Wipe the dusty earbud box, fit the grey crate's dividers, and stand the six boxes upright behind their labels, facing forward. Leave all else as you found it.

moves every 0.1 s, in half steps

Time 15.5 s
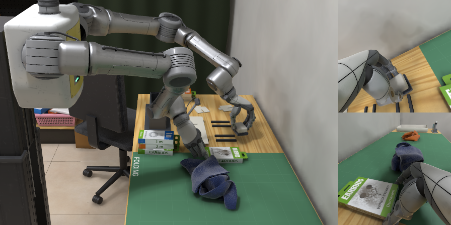C526 R535698578557582503503501400059t509494634i516590636m507547577r490544569e503600540 L572686612501600499405500469035t514477634i525426635m506425635r489425631e495599666

Rt500511502i501487499m500500497r500500497 L468472429502430502500t502478495
Rt500511502m500500497r500500497 L468486427502430502500t502478495
Rt500511502m500500497r500500497 L468494427502430500500t502478495
Rt499511502i500489499m500500497r500500497 L466496429502430500500t502478495
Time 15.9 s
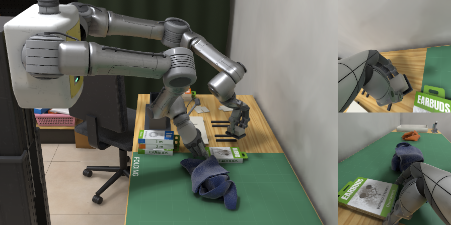C526 R535699578557582503503501400058t509494634i517590636m507547573r490544565e503600540 L566682597501600500432500426035t514477634i525427636m506426635r489425631e502601647

Rt499511502m500500497r500501497 L466498431500430502500t502478495
Rt499511502i500488499m500500497r499501497 L466500429500430502500t502478495
Rt499511502i501488499m500500497 L468510429502432500500t502478495
Rt499511502m500501498r500501498 L468520433502434500500t502478495
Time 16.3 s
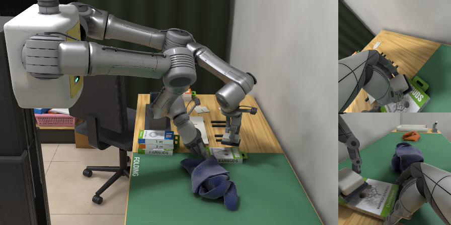C526 R535699578557582503503501400059t509493634i516589635m507547569r489545562e503600540 L559683583500600500478500402035t514477634i525427636m506426635r489425631e503606623

Rt499512502m500501498 L474530445500446500500t502478495
Rt499512502m500501499r500502499 L479534461500462500500t502478495
Rt499512502 L487530478500478500500t502478495
Rt499511502 L492520494t502478495
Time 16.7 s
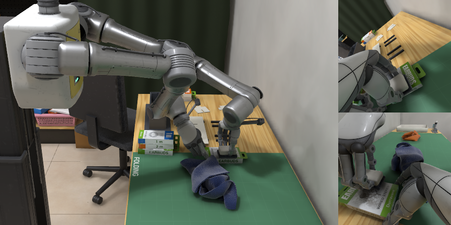C526 R535699578557582503503501400059t509494634i516589635m507548568r489547560e503600540 L555690574500600500509500400035t514477634i525427636m506426635r489425631e500612606

Rt499511502 L499508524t502478495
Rt499511501 L505502550t502478495
Rt499512502 L494502560t502478495
Rt499512502 L477500553t502478495m500505499
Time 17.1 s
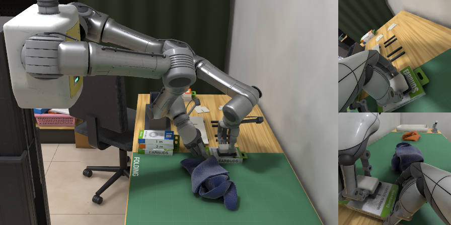C526 R535699578557582503503501400059t509493634i516589635m507548568r489547560e503600540 L555691581500600500509500400035t514477634i525427636m506426635r489426631e501612614

Rt499512502 L463500523t502478495
Rt499512502 L460502485t502478495e502496500
Rt499511502 L477502453t502478495m500506498e501486452
Rt498511502 L498502436t501478495
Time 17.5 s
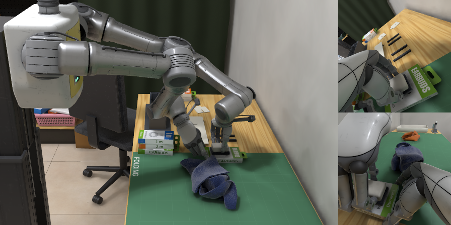C526 R535699578557582503503501400059t509494634i516590635m507548568r489547560e503600540 L549691580500600500509500400035t514477634i525426636m507426635r489425631e502611617

Rt498511502 L519502451t501478495
Rt498511502 L533502477t501478495
Rt498511502 L530500517t501478494
Rt498511502 L519500549t501478494
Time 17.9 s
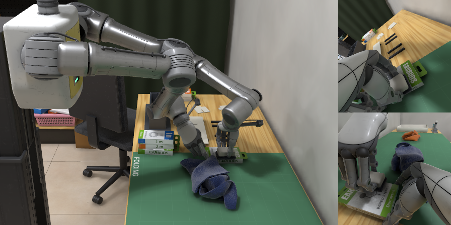C526 R535699577557582503504502400059t509493634i516589635m507548568r489547560e503600540 L555691575500600500509500400035t514477634i525427636m507426635r489425631e501610606

Rt498511502 L498502562t501478494
Rt498512502 L474500553t501478495
Rt498512502 L461500521t502478495
Rt498511502 L462502485t502477495
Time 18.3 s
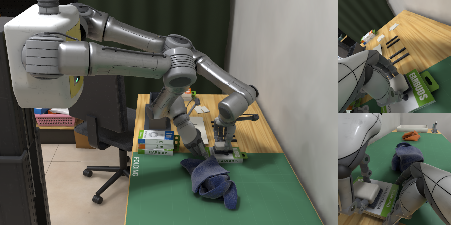C526 R535699578557582503503501400059t509493634i516589635m507548568r489547560e503600540 L552691584501600500509500400035t514477634i525427636m507426635r489426631e503610620

Rt498511502 L477502453t502477495
Rt498511502 L498500438t501478495
Rt498511501 L519502451t501478495
Rt498511501 L533502477t501478495
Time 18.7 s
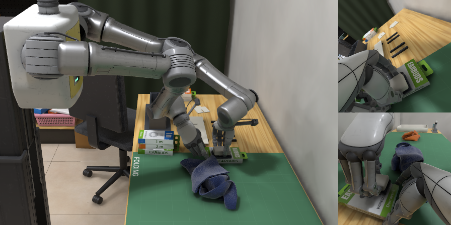C526 R535699578557582503503501400059t509494634i516590635m507548568r489547560e503600540 L551691575500600500509500400035t514477634i525427636m507426635r489425631e501610609

Rt497511501 L530500517t501478495
Rt497510502 L519500549t501478495
Rt497511502 L496502562t502478495
Rt497511502 L475502553t502478495
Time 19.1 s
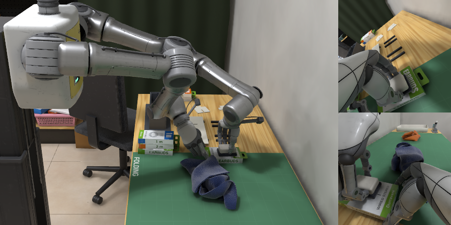C526 R535699578557582503503501400059t509493634i516589635m507548568r489547560e503600540 L555691581500600500509500400035t514477634i525427636m507426635r489426631e502609613

Rt497512502 L463500523t502478495
Rt497512502 L462500485t502478495
Rt497511502 L477502453t502478495
Rt497511502 L498502438t502478495
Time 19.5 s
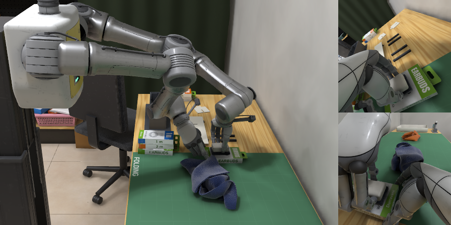C526 R535699578557582503503501400059t509493634i516589635m507548568r489547560e503600540 L549691580500600500509500400035t514477634i525427636m507426635r489425631e502610617

Rt497511502 L519502451t501478495
Rt497511502 L533500475t501478495
Rt497511501 L526500493t502478495
Rt497511502 Lt502478495
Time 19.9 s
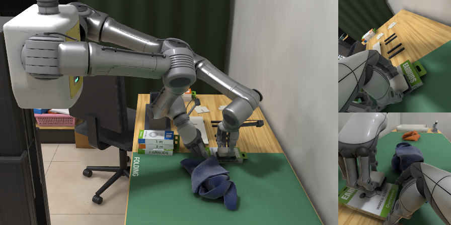C526 R535699578557582503504502400059t509493634i516589635m507548568r489547560e503600540 L555691574500600500509500400035t514477634i525427636m507426635r489425631e500610604

Rt497511502 Lt502478495
Rt497511502 Lt502478495
Rt497511502 L498500502t502478495
Rt497511501 L500492506500504500500t502478495
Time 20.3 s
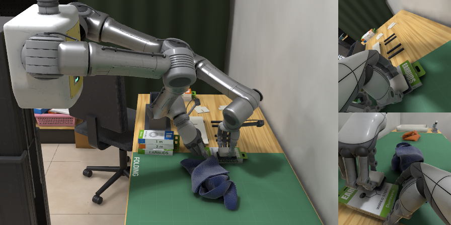C526 R535699578557582503503502400060t509493634i516589635m507548568r489547560e503600540 L555691574500600500509500400035t514477634i525427636m507426635r489425631e500610604

Rt497511501 L502480512500510500500t502478495
Rt497511502 L509466524500524500500t502478495
Rt497511502 L515458538500540498500t502478495
Rt497511502 L519464553500552500500t502478495e516470588
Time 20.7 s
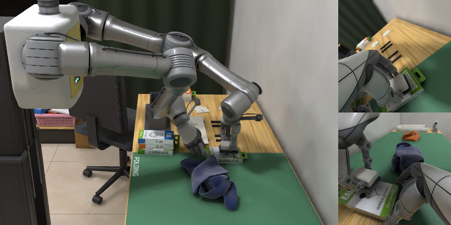C526 R535699578557582503503501400060t509493634i516589635m507548568r489547560e503600540 L557685578501600500492500400035t514477634i525427636m507426635r489425631e503604615

Rt497511502 L522474563500562502500t502478495e509472598
Rt497511502 L526486565500568500500t502478495e503472600
Rt497511502 L528492565500568500500t502478495
Rt496511502 L526498565500568500500t502478495
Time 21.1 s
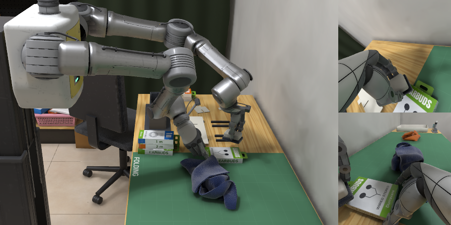C526 R535699578557582503503501400060t509493634i516589635m507548568r489547560e503600540 L563682592500600500446500416035t514477634i525427636m507426635r489425631e504598637

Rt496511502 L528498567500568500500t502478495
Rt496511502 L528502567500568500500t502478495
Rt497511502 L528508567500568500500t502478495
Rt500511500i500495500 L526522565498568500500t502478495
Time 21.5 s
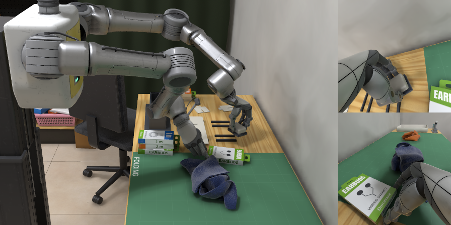C526 R535699578557582503504501400046t510502636i517578635m507548568r489547560e503600540 L570683607499600501412500453035t514477634i525427636m507426635r489425631e500593657

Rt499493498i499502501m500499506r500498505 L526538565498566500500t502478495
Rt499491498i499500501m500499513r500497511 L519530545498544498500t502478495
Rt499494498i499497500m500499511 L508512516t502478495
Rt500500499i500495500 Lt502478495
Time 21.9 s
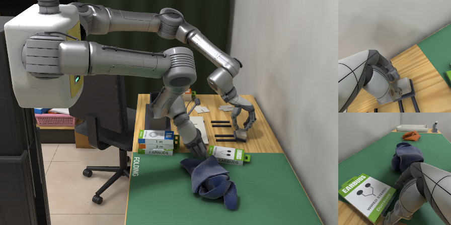C526 R535699578557582503503501400049t510497634i516578636m507547579r489544570e503600540 L574689616500600500401500484013t517462631i524436633m507430634r489428631e495595667

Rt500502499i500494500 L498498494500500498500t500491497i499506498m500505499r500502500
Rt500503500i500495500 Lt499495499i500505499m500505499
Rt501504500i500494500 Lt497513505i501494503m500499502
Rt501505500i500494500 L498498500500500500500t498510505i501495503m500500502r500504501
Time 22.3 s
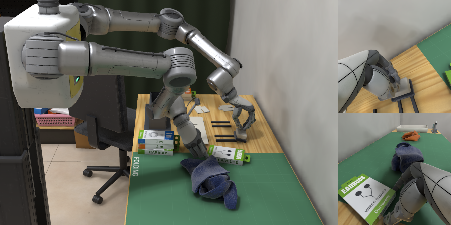C526 R535699578557582503503501400042t510501634i516571636m507547580r489544571e503600540 L574689616501600500401501485004t518457630i524440633m507435633r489429631e495595667

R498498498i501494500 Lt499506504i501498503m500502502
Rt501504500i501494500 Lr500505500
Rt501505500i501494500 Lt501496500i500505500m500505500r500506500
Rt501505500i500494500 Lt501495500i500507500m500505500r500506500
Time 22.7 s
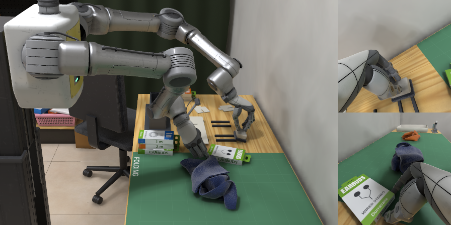C526 R535699578557582503503501400032t511507634i517564636m507547580r489544571e503600540 L574689616501600500401501485009t516463634i525438636m507437635r489435632e495595667

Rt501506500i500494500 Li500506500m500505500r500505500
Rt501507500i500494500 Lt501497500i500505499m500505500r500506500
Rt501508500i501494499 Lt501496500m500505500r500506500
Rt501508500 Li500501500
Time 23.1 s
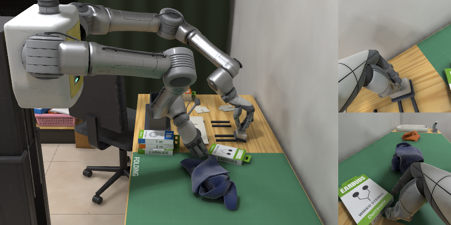C526 R535699578557582503503501400020t513515634i518557636m507547580r489544571e503600540 L574689616501600500401501485000t517458634i525445635m507444636r489443632e495595667

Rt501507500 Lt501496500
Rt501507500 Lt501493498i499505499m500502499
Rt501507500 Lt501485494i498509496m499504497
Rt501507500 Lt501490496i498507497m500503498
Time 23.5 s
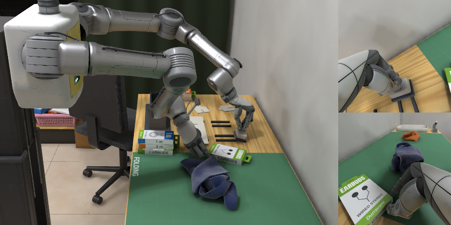C526 R535699578557582503503501400011t514524634i518555635m507547580r489544571e503600540 L574689616501600500401501485000t518455634i525445636m506446635r489445632e495595667

Rt502509500i500502500 Lt500497499i499503499m500501500
R496492498t501505500i498515500 L498496498500502502500t499502500i500499500m500496501r500496500
R494484498t500499500i498519500 L500496498500504504500t497516501i502482502m500486501r499483501
R494474498t499494500i498518500 L500496498500506506500t495529501i501470501m500474502r500472501
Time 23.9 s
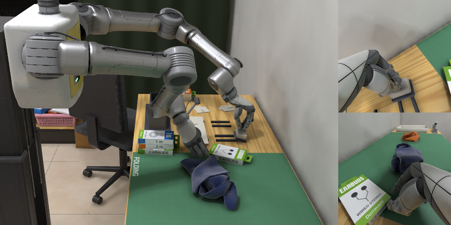C526 R535697578557582503503501400010t515530634i517567635m507547580r489544571e503598539 L574689616499600500401499486002t517459634i526440637m506441635r489439632e495595667

R492466498t498491500i499514500 L502496498500508508500t495529500i500474500m500473500r500472500
R490464498t499490500i500512500 L504496500500510510500i498482498m500483499r500483499
R492472498t498489500i500511500 L502496500500510512500m500489499r500492499
R494482498t498489500i500511500 L502496500500510512500r500497499
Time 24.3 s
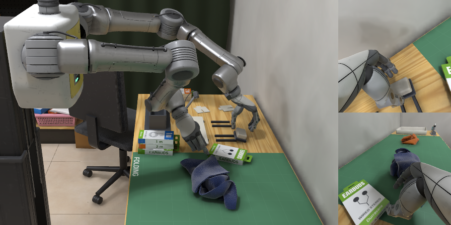C526 R533691578557582503504501400031t513518634i516584635m507547580r489544571e504593538 L575689616491600500401491493058t512487634i525411636m507414635r489411632e496596666

Rt498489500i500510500 L504496498498510510500
Rt498489500i500510500 L504496498498510510500
Ri500508500 L504496500500510512500
L502496500500508510500
